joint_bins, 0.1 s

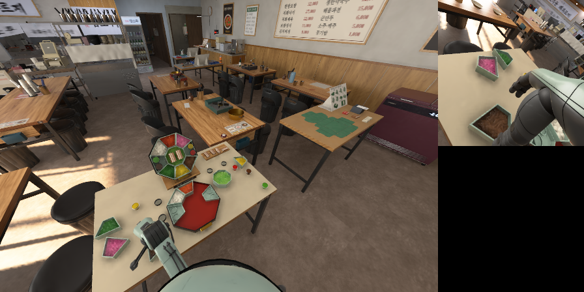R joints -45 -6 125 6 -83 -9, 351 332 903, 0 0 -100, 56 83 0, 104, tips 19 -6 149, 31 118 150, 8 118 150, -13 48 80. Torso joints 694. Base. Head 1 40. Camera 113 1 1684, 77 1 -64, 2 -100 0

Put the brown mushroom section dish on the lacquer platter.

128 128 128 128 128 128 231 128 128 128 128 128 128 128 128 128 128 128 128 128 125 128 126 128 128
